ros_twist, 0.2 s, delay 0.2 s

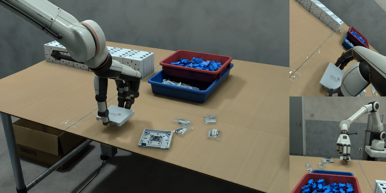R 500 -423 52, 2 -1 -100, 100 1 2, 80, tips 21 13 176, 33 114 178, 9 114 178, -14 61 80, -31 59 72. Camera -267 -973 529, 79 46 -42, 49 -87 -2

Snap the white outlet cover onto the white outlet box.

twist: {linear: {x: -0.022, y: -0.207, z: 0.032}, angular: {x: 0.03, y: 0.05, z: 0.41}}
gripper: {position: 0.065}
thumb: {thumb_x: 0.000, thumb_y: 0.000, thumb_z: 0.000}
index: {index_x: 0.000, index_y: 0.000, index_z: 0.000}
middle: {middle_x: 0.000, middle_y: 0.000, middle_z: 0.000}
ring: {ring_x: 0.000, ring_y: 0.000, ring_z: 0.000}
little: {little_x: 0.000, little_y: 0.000, little_z: 0.000}
